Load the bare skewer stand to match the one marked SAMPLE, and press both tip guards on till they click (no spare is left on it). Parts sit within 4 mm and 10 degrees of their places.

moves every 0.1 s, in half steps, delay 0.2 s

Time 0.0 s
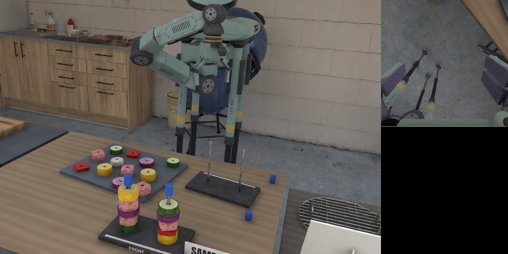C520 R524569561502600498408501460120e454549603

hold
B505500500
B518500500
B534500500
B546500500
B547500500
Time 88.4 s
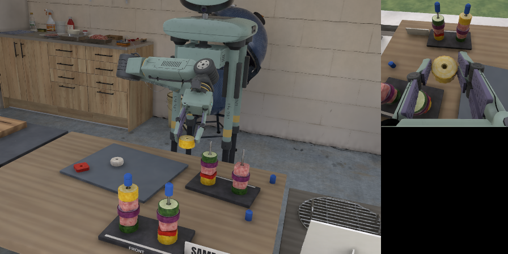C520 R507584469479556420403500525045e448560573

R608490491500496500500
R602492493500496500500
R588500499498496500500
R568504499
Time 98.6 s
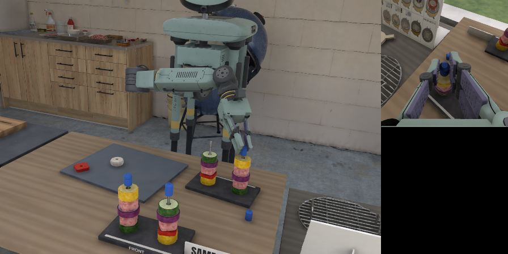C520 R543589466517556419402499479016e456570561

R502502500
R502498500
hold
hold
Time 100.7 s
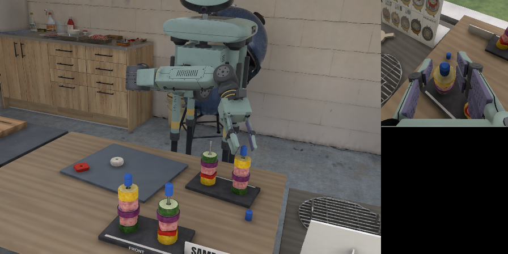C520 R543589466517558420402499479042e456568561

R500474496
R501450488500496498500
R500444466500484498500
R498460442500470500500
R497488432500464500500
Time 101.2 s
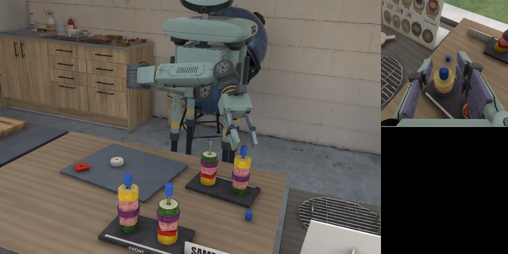C520 R543582464519557420403500476042e458566561

R495512436498464498500
R496530444498464498500
R497540452498462500500
R498550460500462500500
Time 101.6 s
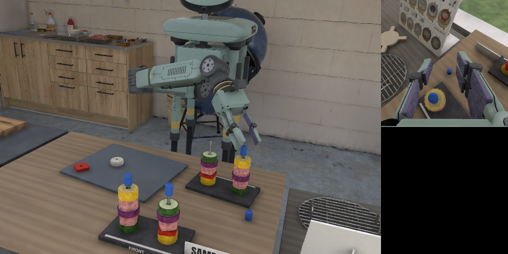C520 R542580452536558427410500456042e459571558

R499554468500464498500
R499558472498464498500
R499560474498462500500
R500566478500462500500
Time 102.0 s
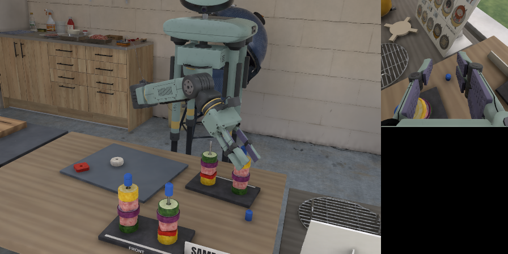C520 R542591442557557441428501431042e464587552

R500570480500464500500
R502564484498470500500
R503554490498476500500
R501532494
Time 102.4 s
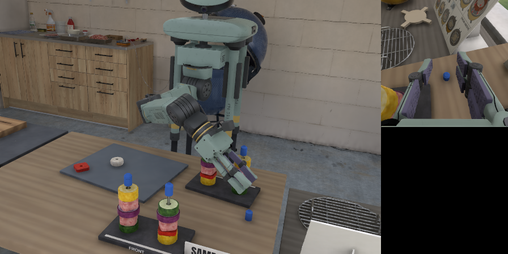C520 R541603438569557456446501416042e472594548

hold
R500498500500500502500
hold
R500500500500500500500
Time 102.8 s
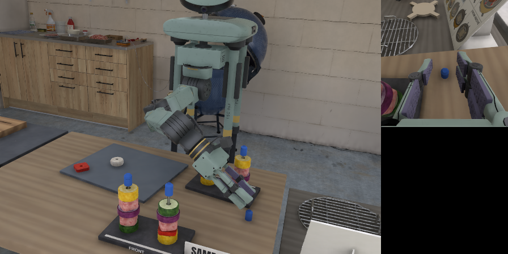C520 R542610437574557463455500411042e478596545

R500504500
R502516498
R504532496
R506538495
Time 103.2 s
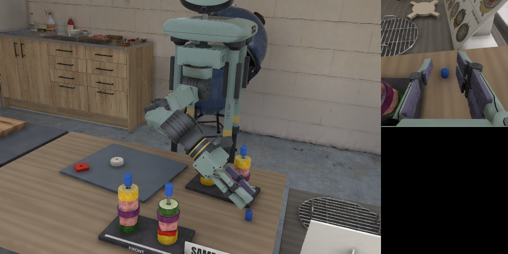C520 R542610437574557464456500410042e478596545

R508536495
R508530495
R508524497
R506516499
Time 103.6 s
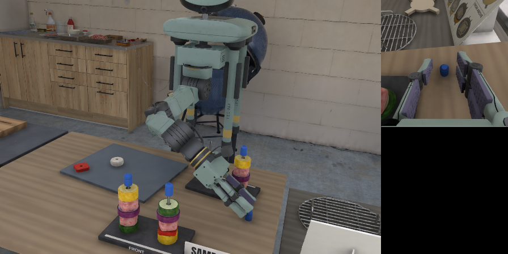C520 R543617436574557464456500410042e479600545

R504510500
hold
hold
R500502500500500502460
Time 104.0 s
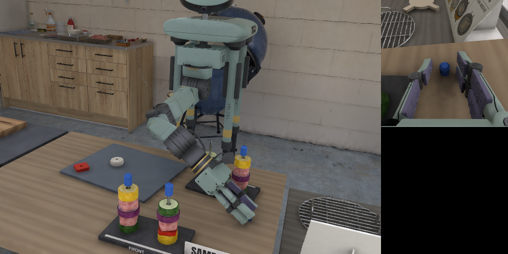C520 R544621435574557464456500410042e480601545

R500502500500500502460
R500502500500500500460
R500502500
hold
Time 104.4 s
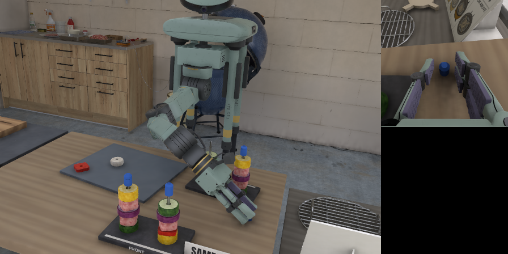C520 R544621435573558463455500410033e480601545

hold
hold
hold
hold
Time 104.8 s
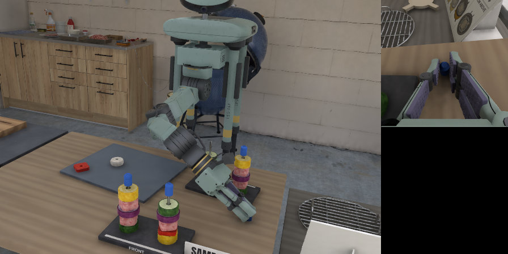C520 R544621435573557463455500410016e480601545

hold
R500498500
R498478502
R496450504500502500500
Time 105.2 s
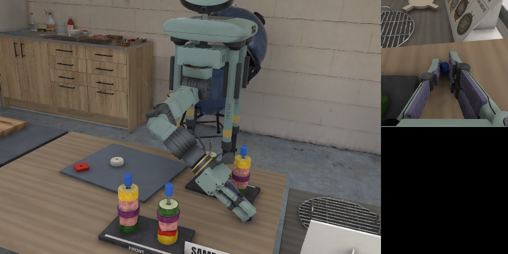C520 R544621435573557463455500410014e480601545

R488420517500512500500
R477408531500520500500
R466408544500528500500
R462412556500532500500
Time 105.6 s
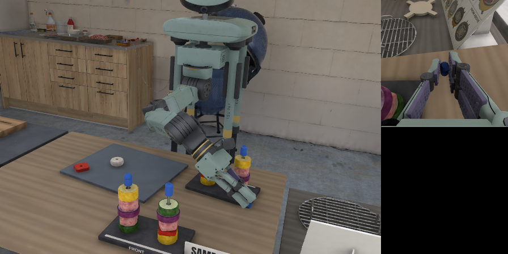C520 R542609438571558459450500413014e476597546

R461424565500536500500
R459434569502536500500e422454561
R458442575502536498500e429452566
R456450579502536500500e435452569
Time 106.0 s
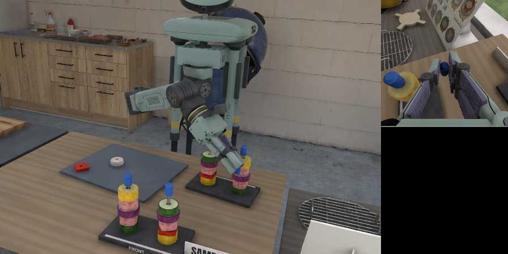C520 R535592450559557443431499428014e458589557

R453462585502536500500
R453468587500532500500
R460484575502524500500
R470494556502518500500
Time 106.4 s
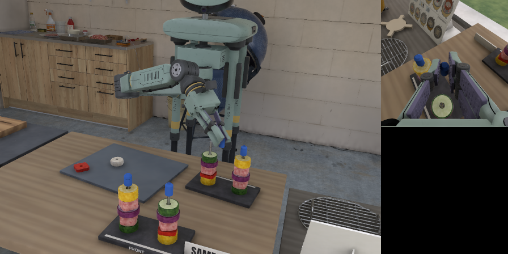C520 R524582470540557428413499451014e441577576

R485502530
hold
hold
hold
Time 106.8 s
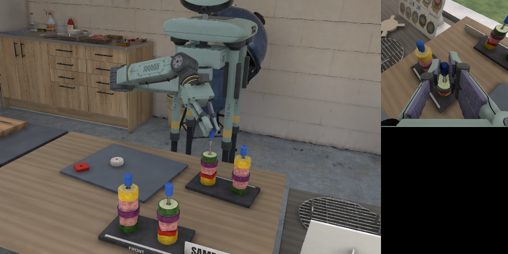C520 R520581478534557425409500458014e437574582

hold
hold
R498506500
R498512500
R498516500
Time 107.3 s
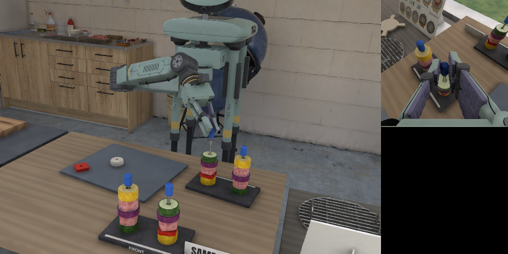C520 R520581477534557426409500458014e437575582

R500516500
R500518500
R500520500
R500522500
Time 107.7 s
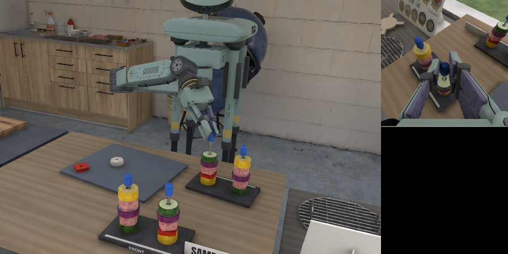C520 R520585477534557426409500458015e436576583

R500524500
R500518500
R500514500
R500518498
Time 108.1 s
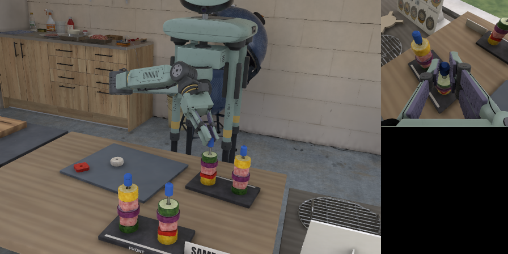C520 R520589477535557425409500458016e436578583

R500522498
R500524498
hold
hold
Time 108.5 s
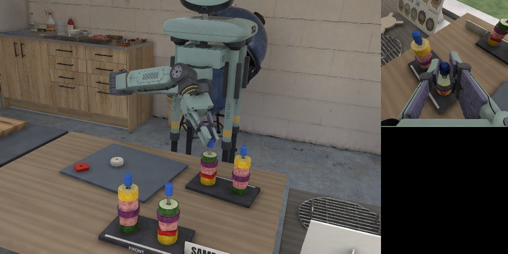C520 R520589477535556425409500458016e436580583

R500512500
R500504500
R498500500
R498496502
R498494502
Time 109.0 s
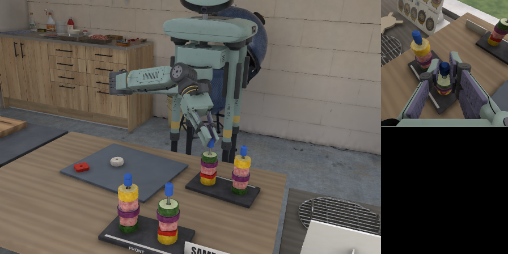C520 R520589477535556425409500458016e436579583

hold
hold
R500498500
hold
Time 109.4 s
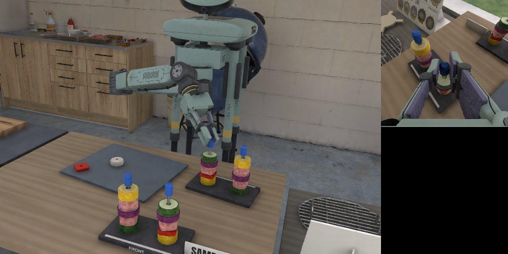C520 R520589477534557426409500458016e436579583

hold
hold
R500500500
hold
hold
hold
R500500500500500500525
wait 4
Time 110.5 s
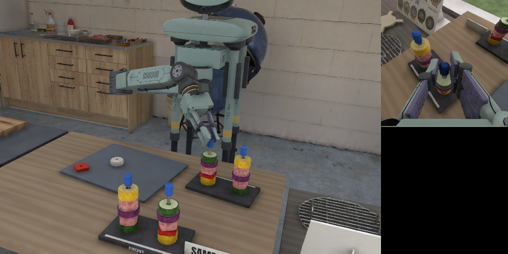C520 R520589477534557426409500458023e436579582

hold
hold
hold
R495480511
R490456521
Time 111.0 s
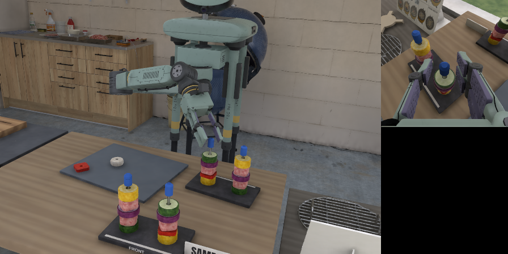C520 R520589477534557426409500458042e436579582

R485434530
R484426534
R484428534
R487440530
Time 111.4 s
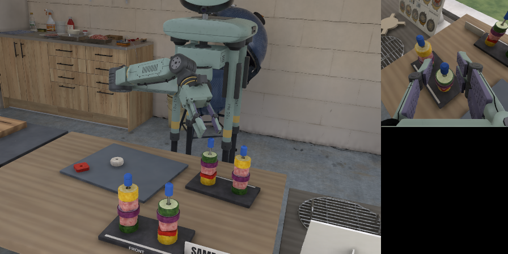C520 R519581481534557426409500458042e435575585

R490456519
R495476511
R498490504
hold
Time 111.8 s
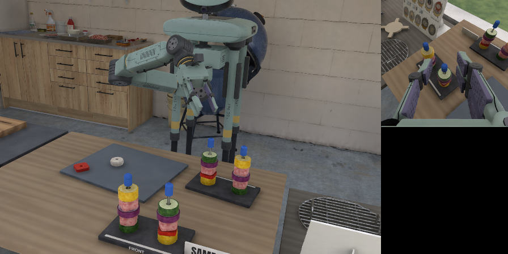C520 R516568487534557426409500458042e434569589

hold
hold
hold
R500500500
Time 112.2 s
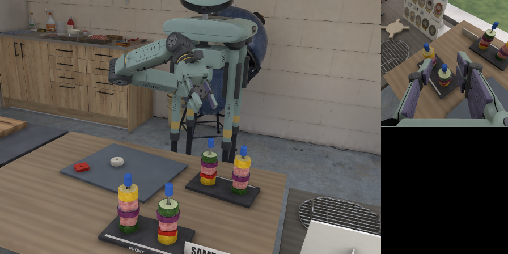C520 R515567488534557426409500458042e434569590

hold
hold
hold
hold
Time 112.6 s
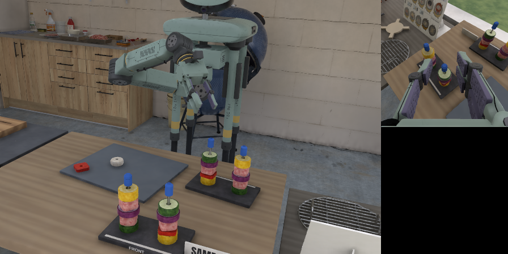C520 R515567488534557426409500458042e434569590

hold
hold
hold
hold
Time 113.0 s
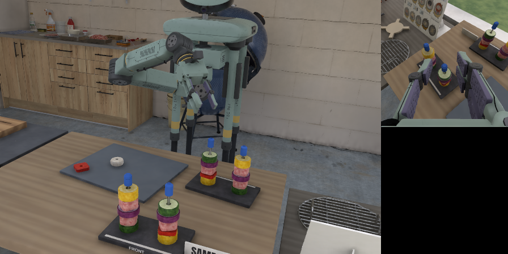C520 R515567488534557426409500458042e434569590

done
